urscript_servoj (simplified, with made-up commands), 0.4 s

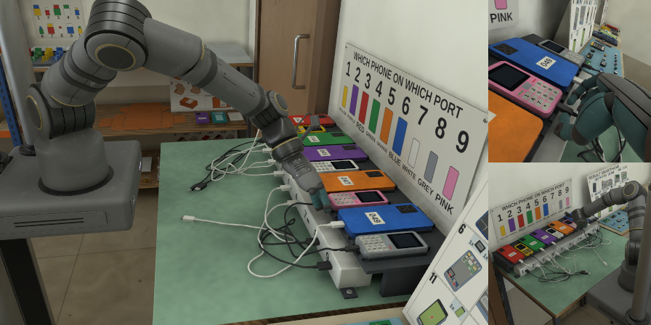R joints 53 48 56 106 78 -62 -27, 551 -159 67, 44 1 -90, 2 -100 0, 8, tips 15 25 91, 16 54 92, 6 36 58. Torso joints 564. Base. Camera 297 -776 502, 14 88 -46, 99 -15 1
servoj([0.9300, 0.8426, 0.9798, 1.8547, 1.3699, -1.0793, -0.4763])
rq_move(230)
set_thumb([0.015, 0.025, 0.091])
set_index([0.016, 0.054, 0.092])
set_middle([0.006, 0.036, 0.058])
set_torso([0.564])
set_base([0.000, 0.000, 0.0000])

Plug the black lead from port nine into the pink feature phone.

servoj([0.9404, 0.8287, 0.9831, 1.8736, 1.3920, -1.0882, -0.4972])
rq_move(231)
set_thumb([0.015, 0.024, 0.090])
set_middle([0.006, 0.036, 0.062])
set_base([0.000, 0.000, -0.0003])
